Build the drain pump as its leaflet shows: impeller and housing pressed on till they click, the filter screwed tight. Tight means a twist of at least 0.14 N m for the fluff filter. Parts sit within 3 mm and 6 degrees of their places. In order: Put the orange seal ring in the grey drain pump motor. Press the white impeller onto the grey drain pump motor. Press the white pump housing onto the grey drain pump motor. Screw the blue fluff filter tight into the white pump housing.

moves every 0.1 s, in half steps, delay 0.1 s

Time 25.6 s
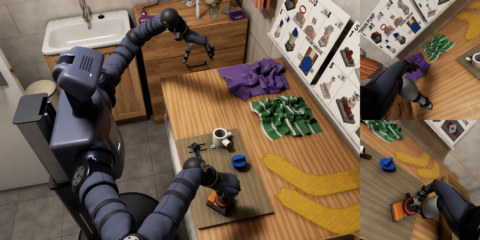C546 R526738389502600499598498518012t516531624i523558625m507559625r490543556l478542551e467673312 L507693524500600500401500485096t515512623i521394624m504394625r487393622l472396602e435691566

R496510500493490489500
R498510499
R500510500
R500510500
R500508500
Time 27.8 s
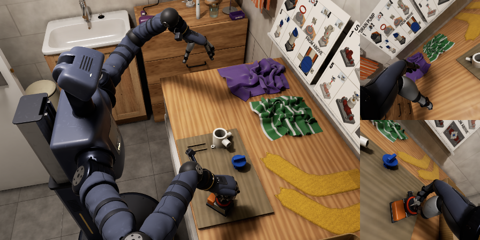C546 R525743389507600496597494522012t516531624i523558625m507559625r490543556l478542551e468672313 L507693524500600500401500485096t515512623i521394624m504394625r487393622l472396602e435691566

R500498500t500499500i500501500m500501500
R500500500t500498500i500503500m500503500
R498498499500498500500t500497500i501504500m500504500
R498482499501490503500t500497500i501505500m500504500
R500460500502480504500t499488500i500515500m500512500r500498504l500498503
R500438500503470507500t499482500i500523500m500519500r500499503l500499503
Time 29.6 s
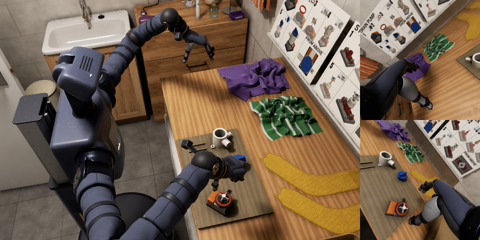C546 R525716388500600500578499563083t515498625i524596626m507596626r490540566l479539560e458670309 L507693524500600500401500485096t515512623i521394624m504394625r487393622l472396602e435691566

R503498488502504501500
R503496480503504499500
R504496474504506498500e480506487
R505496468506506499500e476508485
R506496464507508500500e473512483
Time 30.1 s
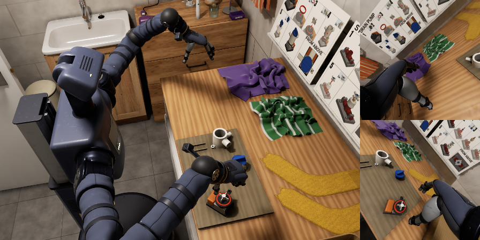C546 R526715384501600503580497560083t515498625i524596626m507596626r490540566l479539560e456672307 L507693524500600500401500485096t515512623i521394624m504394625r487393622l472396602e435691566

R506496459508510498500e471520482
R507498458511510497500e469526481
R506500456513508498500e469530481
R503502457514508499500e469536481
R503506460515508498500e472548481
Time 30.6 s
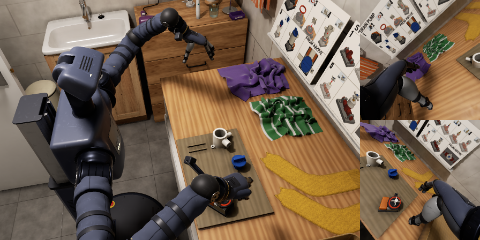C546 R528715372503599514585490552083t515498625i524596626m507596626r490540566l479539560e446680301 L507693524500600500401500485096t515512623i521394624m504394625r487393622l472396602e435691566

R504510463517508499500e477554484
R504512470519506500500e478554486
R505516480522502499500e485560491
R507518493524500499500
R508522502524498499500
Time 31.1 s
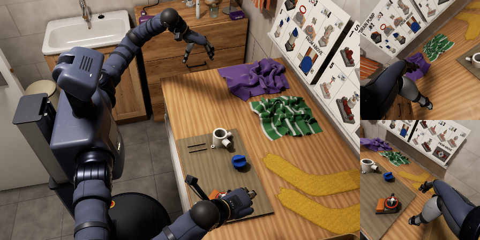C546 R530718366505594533587480545083t515498625i524595626m507596626r490540566l479539560e441695297 L507693524500600500401500485096t515512623i521394624m504394625r487393622l472396602e435690566

R509522515525494497500e507574504 Le500502500
R511520532525490497500e522584511
R515516556528484496500
R516514569525482497500e545574525
R515508579524480496500e551564531
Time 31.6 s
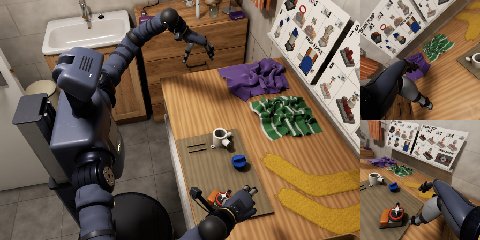C546 R533722377502584554581467548083t515498625i524595626m507596626r490540566l479539560e447715301 L507693524500600500401500485096t515512623i521394624m504394625r487393622l472396602e435691566

R513504590521478496500e560554537
R512502599518476497500e567546544
R510496607515474495500e572530547
R505492614512472496500e578518553
R501490618507472497500e580506556
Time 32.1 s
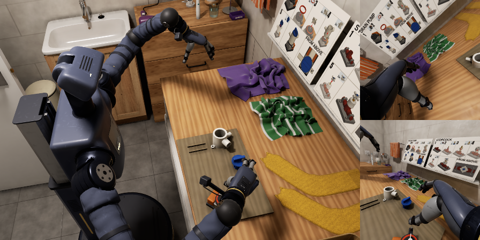C546 R535722405491575566567456560083t515498625i524595626m507596626r490540566l479539560e466726313 L507693524500600500401500485096t515512623i521394624m504394625r487393622l472396602e435691566

R496488617501472498500e581492559
R491488614496472495500e579480563
R487490609491472495500e575470562
R482490606488474493500e571458564
R479490600485474491500e563450562
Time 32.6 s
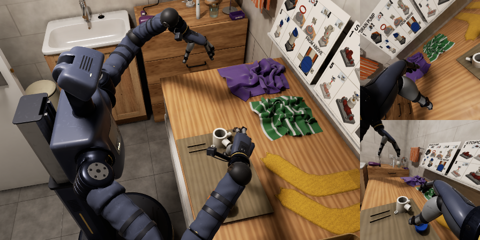C546 R532720435477579557547458577083t515498625i524595626m507596626r490540566l479539560e487720330 L507693524500600500401500485096t515512623i521394624m504394625r487393622l472396602e435691566

R477492591481476488500e555442560
R478496582480478487500e549434561
R478498574479480485500e542432561
R481500561479484485500e532434555
R485502552477486484500e527430552
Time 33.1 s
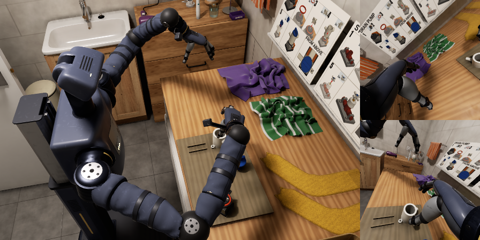C546 R526719455477590536526470592083t515498625i524595626m507596626r490540566l479539560e499703346 L507693524500600500401500485096t515512623i521394624m504394625r487393622l472396602e435690566

R487504544477488484500e520428552
R492504535477490484500e512432545
R498502527477492484500e507438542
R500500519479494485500e504440540
R501502514481494486500e499446532
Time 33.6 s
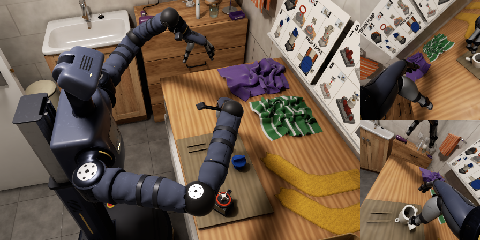C546 R525721463488598515514487598083t515498625i524595626m507596626r490540566l479539560e503685358 L507693524500600500401500485096t515512623i521394624m504394625r487393622l472396602e435691566

R504500509483496485500e497452528
R505500508487498487500e496460526
R507500504487498490500e495466520
R505500503491498492500e496470518
R503498502494500494500
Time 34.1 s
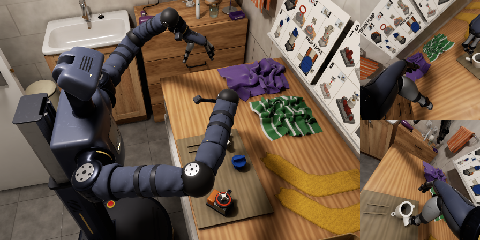C546 R527721464498600502511498599083t515498625i524595626m507596626r490540566l479539560e501675364 L507693524500600500401500485096t515512623i521394624m504394625r487393622l472396602e435691566

R502498501496500495500
hold
hold
R499520497
R499544497
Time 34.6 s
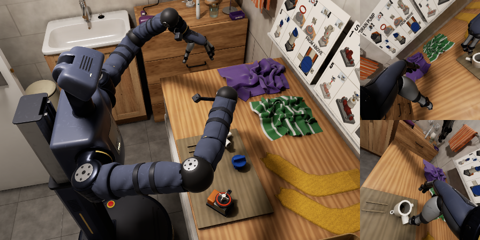C546 R527722464500600500511500599083t515498625i524595626m507596626r490540566l479539560e501674365 L507693524500600500401500485096t515512623i521394624m504394625r487393622l472396602e435691566

R501564498
R503572499e508528502
R501576498
R500570500
R500556500
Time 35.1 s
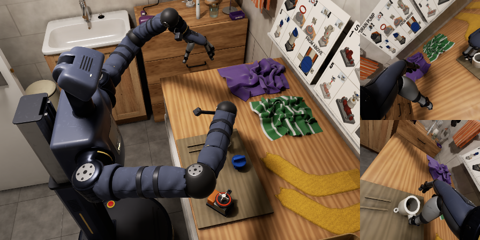C546 R528739464500600500511500599083t515498625i524595626m507596626r490540566l479539560e503681365 L507693524500600500401500485096t515512623i521394624m504394625r487393622l472396602e435691566

R500542500
R500528500
R498520499
R498510499
hold
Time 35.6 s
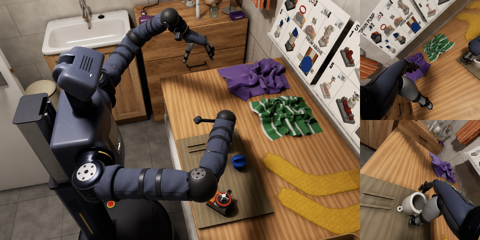C546 R527748464500600500511500599083t515498625i524595626m507596626r490540566l479539560e504686365 L507693524500600500401500485096t515512623i521394624m504394625r487393622l472396602e435691566

hold
Rt500503500i500497500m500497500
Ri500496500m500496500
Rt500503500
Rt500503500i500496500m500496500
Rt500503500i500496500m500496500
Rt500503500m500495500
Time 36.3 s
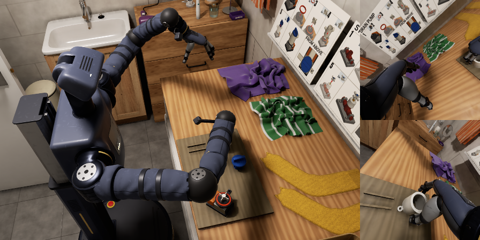C546 R527748464500600500511500599073t515502625i524590626m507590626r490540566l479539560e504686365 L507693524500600500401500485096t515512623i521394624m504394625r487393622l472396602e435691566

Rt500503500i500496500m500495500
Rt500503500i500496500m500495500
Rt500503500i500496500m500495500
Rt499503500i500496500m500495500
Rt499503500i500496500m500494500
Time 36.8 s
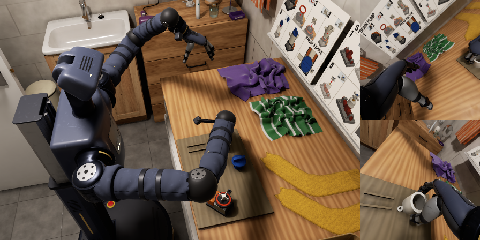C546 R528748464500600500511500599062t515507625i524584626m507583626r490540566l479539560e504686365 L507693524500600500401500485096t515512623i521394624m504394625r487393622l472396602e435691566

Rt500503500i500495500m500494500
Rt500503500i500496500m500499500
Rt500498500i500495500
Rt500503500i500498500m500496499
Rt501517499i499492499m499489498r500500498l500500498
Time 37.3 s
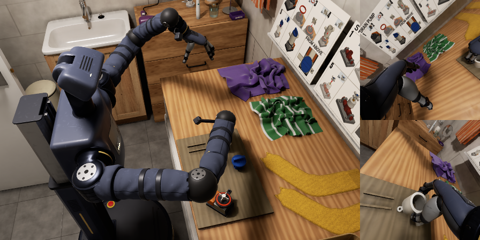C546 R527748464500600500511500599056t515508625i524579626m507579626r490540566l479539560e504686365 L507693524500600500401500485096t515512623i521394624m504394625r487393622l472396602e435691566

Rt502530496i499487498m499485496r500500497
Rt502533494i499485497m499484495l501500497
R500500500t502533493i499484497m500483495r500500497l501501497
R500496500t502533493i499483497r500500497
R500476500r500500497l500500498e498480503
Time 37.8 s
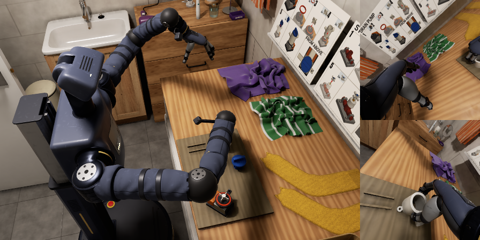C546 R528748464500600500511500599052t515510625i524578625m506577626r490540562l479539556e504686365 L507693524500600500401500485096t515512623i521394624m504394625r487393622l472396602e435691566

R499452497500502500500i498483497r500500497l500500498
R499438483500518500500
R499438464500538500500t503533493r500501497l500501498
R498454450500552500500
R497474444500558500500
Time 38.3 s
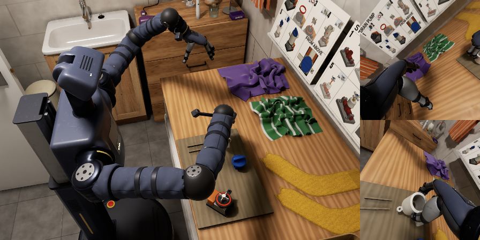C546 R528735459500600500529500596052t515510625i524578625m506577626r491540558l479540553e500673359 L507693524500600500401500485096t515512623i521394624m504394625r487393622l472396602e435691566

R498486442499562502500r499501499l500501498e465434469
R498488442499564502500
R498490442498562499500
R498490442498562499500r500502499
R498488442500564500500
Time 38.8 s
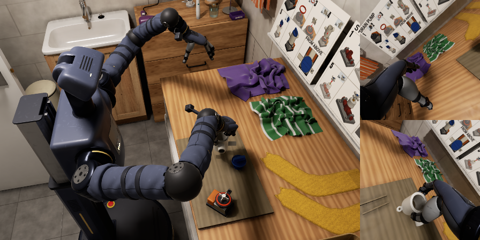C546 R527732444501600499575500566052t515511625i524578626m506577626r490542556l478541551e491660351 L507693524500600500401500485096t515512623i521394624m504394625r487393622l472396602e435691566

R498488442500564500500e479470492
R498490442500562500500e480470497
R498490442499562502500e483474501
R498490442499564502500e486478503
R498490442499564502500e487478506
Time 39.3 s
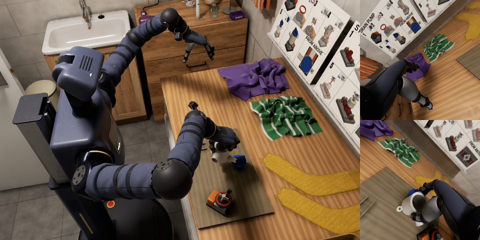C546 R526729428500600500599500514052t515511625i524578626m506577626r490543556l478541551e486653349 L507693524500600500401500485096t515512623i521394624m504394625r487393622l472396602e435691566

R498490442498562499500
R496490441497562501500
R495490443499564502500
R498490442499564502500e490484508
R498490442499562502500
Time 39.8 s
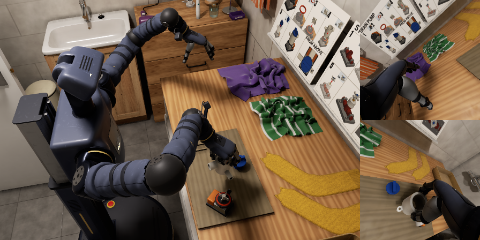C546 R526727414501600500593499463052t515511625i524578626m506577626r490543556l478541551e484650350 L507693524500600500401500485096t515512623i521394624m504394625r487393622l472396602e435691566

R496490441499562502500
R495488443499564502500
R498490442499564502500
R498490442500562500500e496494500
R498492445500560500500e495496497
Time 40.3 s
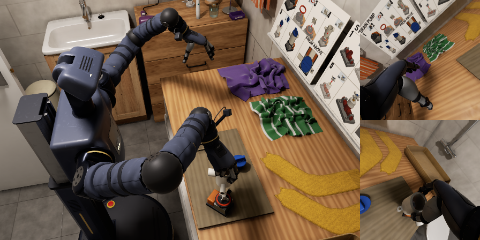C546 R525724397500600500553500415052t515511625i524578626m506577626r490543556l478541551e482647349 L507693524500600500401500485096t515512623i521394624m504394625r487393622l472396602e435691566

R499500452499552502500e499502497
R497510463499538502500
R498514480500520500500
R500514493500508500500
R500508500
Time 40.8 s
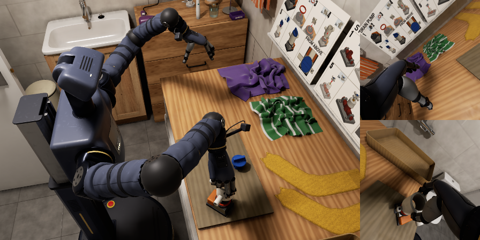C546 R525725388500600500521500402052t515511625i524578626m506577626r490543556l478541551e482649348 L507693524500600500401500485096t515512623i521394624m504394625r487393622l472396602e435691566

hold
hold
hold
hold
R497510501500498500500
R494518501
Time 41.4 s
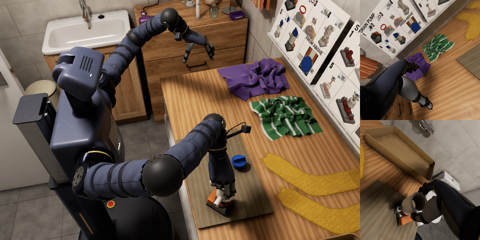C546 R525726388500600500520500402052t515511625i524578626m506577626r490543556l478541551e483649349 L507693524500600500401500485096t515512623i521394624m504394625r487393622l472396602e435691566

R494520499500498500500
R497516498
R498514499
R500510500
R499508502
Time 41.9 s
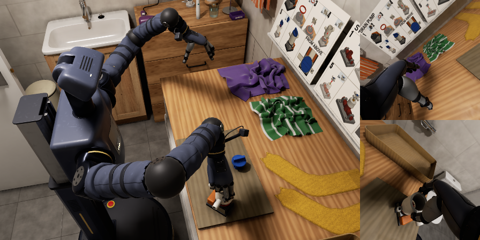C546 R524731388500600500522500402052t515511625i524578626m506577626r490543556l478541551e484651349 L507693524500600500401500485096t515512623i521394624m504394625r487393622l472396602e435691566

R499506502
R498504499
hold
hold
hold
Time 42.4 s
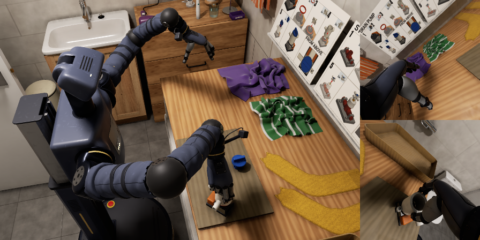C546 R524732388500600500522500402052t515511625i524578626m506577626r490543556l478541551e485651349 L507693524500600500401500485096t515512623i521394624m504394625r487393622l472396602e435691566

R500508500
R500516500t501533493
R500520500
R500518500
hold
R500512500501498503500
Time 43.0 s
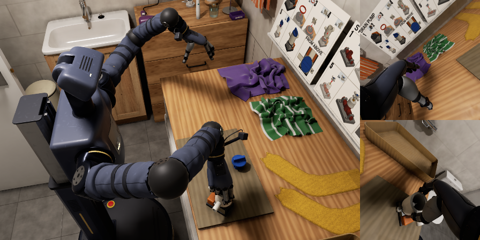C546 R524735388501600500522499402051t515511624i524578625m506577625r490543556l478541551e486652349 L507693524500600500401500485096t515512623i521394624m504394625r487393622l472396602e435691566

R500508500
R500502500
R500498500
R500494500
hold
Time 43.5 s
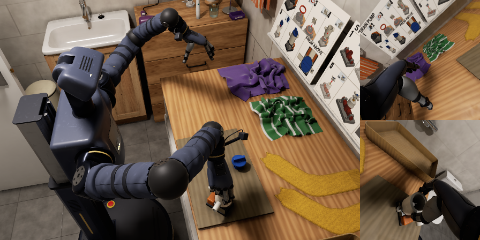C546 R524734388499600500522500402051t515511624i524578626m506577625r490543556l478541551e486652349 L507693524500600500401500485096t515512623i521394624m504394625r487393622l472396602e435691566

hold
R497498501t501525496i498487498m500487497
Rt500509499i499496499m500495499
R500500500500500500500t500499500i500501500m500501500
R500496500t500498500i500502500m500502500
R499476502t500497500i500503500m500503500
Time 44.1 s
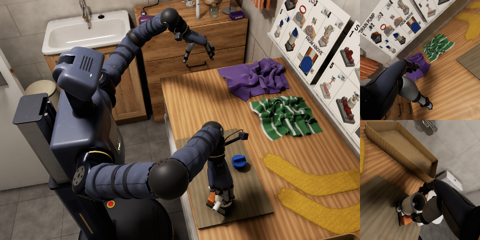C546 R524734388499600500522500402056t515508624i524580626m506579626r490543556l478541551e486652349 L507693524500600500401500485096t515512623i521394624m504394625r487393622l472396602e435691566

R500458504500496500500t500497500i500504500m500504500e483478497
R505456515500476500500t500491500i500511500m500512500r500498504l500500503e482476498
R510466525500456500500t500491500i500513500m500514500l500499503e486484496
R514486534500444500500t500494500i500509500r500498507l501498506e493496493
R515502537500440500500t500499500m500504499r500500504l500499504e504516486
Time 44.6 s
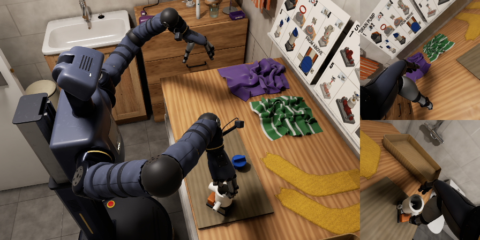C546 R526726393500600499548500412080t515499624i524594626m506593626r490541561l478540554e482648348 L507693524500600500401500485096t515512623i521394624m504394625r487393622l472396602e435691566

R516510538500440500500r500500504l500500503e512530477
R517510537500440500500l500500502e507526476
R517510537501438498500r500500502e503516480
R515508537501438498500e499514478
R515508537502440501500r500499501l501500501e499516478
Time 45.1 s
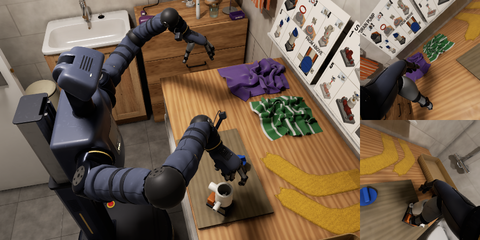C546 R530728403500600499587499451080t515499625i524594626m506594625r490541565l478539558e484654343 L507693524500600500401500485096t515512623i521394624m504394625r487393622l472396602e435691566

R515510537502440501500r500499501e499520478
R517510537501438498500e501520479
R517510537501438498500e501522479
R515508537502440501500e504524482
R515508537502440501500e505524484
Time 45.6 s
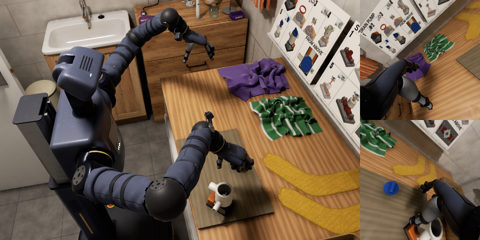C546 R534730412500600499600500500080t515499625i524594626m506594625r490540566l479539559e484658339 L507693524500600500401500485096t515512623i521394624m504394625r487393622l472396602e435691566

R516508538502438501500e507524488
R517510537503438499500e508526491
R517510537503440499500
R517508537500440500500
R516508538500440500500
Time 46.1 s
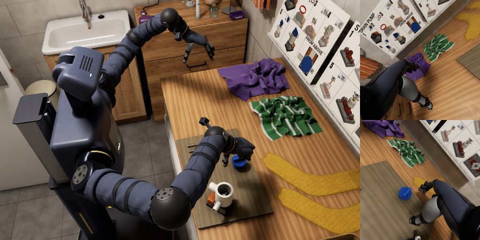C546 R539733422500600499584500554080t515499625i524594626m506594625r490540566l479539559e486664337 L507693524500600500401500485096t515512623i521394624m504394625r487393622l472396602e435691566

R516510538502438501500
R517510537502438501500
R516512535503440499500
R511522528501454498500
R507530516500470500500e517530518
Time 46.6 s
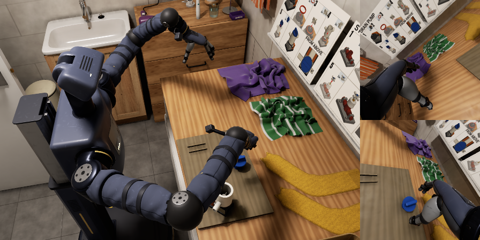C546 R543736432500600500542500591080t515499625i524594626m506594625r490540566l479539559e495678342 L507693524500600500401500485096t515512623i521394624m504394625r487393622l472396602e435691566

R503520507500486500500
R501508503
R500500500
hold
hold
hold
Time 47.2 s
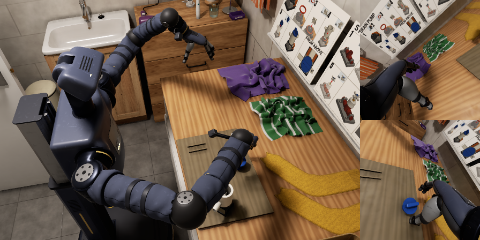C546 R544739433500600500536500593080t515499625i524594626m506594625r490540566l479539559e496679343 L507693524500600500401500485096t515512623i521394624m504394625r487393622l472396602e435691566

R500522500
R500544500
R500554500
R503548499501500498500
R501538498
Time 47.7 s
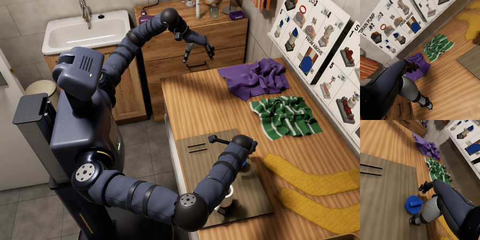C546 R544749433500600500536500593080t515499625i524594626m506594625r490540566l479539559e497684344 L507693524500600500401500485096t515512623i521394624m504394625r487393622l472396602e435691566

R498524499
R497512501
R500504500
hold
hold
Rt500504500i500497500m500496500
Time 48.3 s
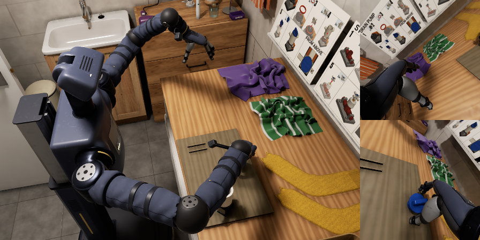C546 R544752433500600500536500593080t515499625i524594626m506594625r490540566l479539559e497686344 L507693524500600500401500485096t515512623i521394624m504394625r487393622l472396602e435691566

Ri500496500m500495500
Rt500504500i500496500m500495500
Rt500504500i500496500m500495500
Rt500504500i500496500m500495500
Rt500504500i500496500m500495500
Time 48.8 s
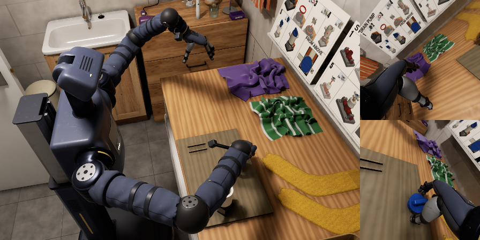C546 R544752433500600500536500593068t515505625i524589626m506587625r490540566l479539559e497686343 L507693524500600500401500485096t515512623i521394624m504394625r487393622l472396602e435691566

Rt500504500i500496500m500495500
Rt500504500i500496500m500495500
Rt500504500i500496500m500495500
Rt500504500i500496500m500495500
Rt500504500i500495500m501500500
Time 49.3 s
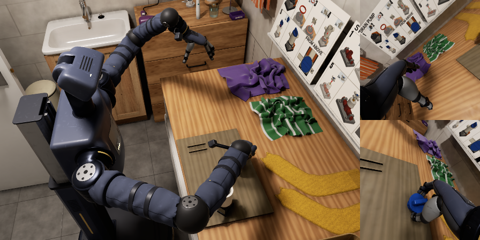C546 R544752433500600500536500593056t515510625i524582626m506580625r490540566l479539559e497686343 L507693524500600500401500485096t515512623i521394624m504394625r487393622l472396602e435691566

Rt500499500i500495500m500501500
Ri500499500
Rt501511499i500496499m500494499r500500499
Rt502523497i499491499m500489498r500500497l500500498
Rt502531494i499486498m500486496
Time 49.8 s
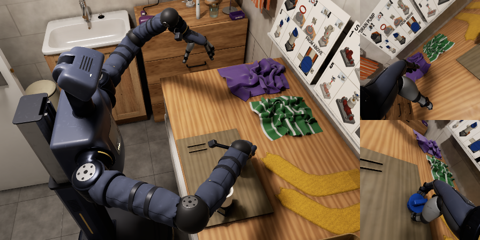C546 R544752433500600500536500593052t515512624i524579625m506579625r490540565l479539559e497686343 L507693524500600500401500485096t515512623i521394624m504394625r487393622l472396602e435691566

Rr500500497l501500497
R500496500t502530494i498484497m499484496r500500497
R500478500r500500497l501500498e497482501
R500454500r500500497l500500498
R496432495500496500500
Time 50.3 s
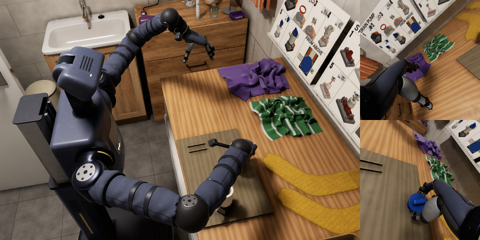C546 R544748433501600500536500593050t515513624i523579625m505578625r490540560l479540555e497683343 L507693524500600500401500485096t515512623i521394624m504394625r487393622l472396602e435691566

R491420485500492500500r500501497l500500498
R484424465500484500500
R476432443499476502500
R469446425499470502500r499501499l500501499e467498447
R464454417500464500500e463502445
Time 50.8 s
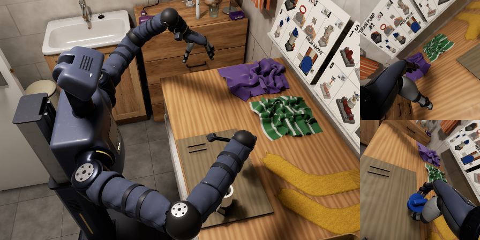C546 R540731424500600500523500597050t515513624i523579625m505577625r491541558l479540553e493680337 L507693524500600500401500485096t515512623i521394624m504394625r487393622l472396602e435691566

R462458416500462500500e462506446
R463460414499462502500t501530494i499485498r500501499l500501499e465508453
R463460414499462502500e465506457
R463462414499462502500
R464464417499464502500r500502499
